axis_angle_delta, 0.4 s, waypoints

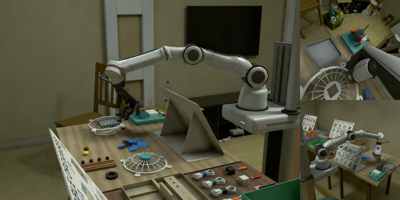R 740 -252 77, 26 13 -96, -84 -45 -29, 0, tips 22 54 177, 34 77 178, 10 75 178, -14 59 81, -31 59 73. Base. Camera 1097 1403 631, -29 -92 -26, -95 31 -1

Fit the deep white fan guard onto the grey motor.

position: -3.3 -2.3 9.4; rotation: 0.95 0.30 -0.12 0.3; thumb: 0.1 1.5 -0.5; index: -0.2 -0.6 -0.2; middle: -0.1 -0.7 -0.3; ring: 0.0 0.2 -0.1; little: 0.0 0.0 -0.1
base: 0.0 0.0 0.0
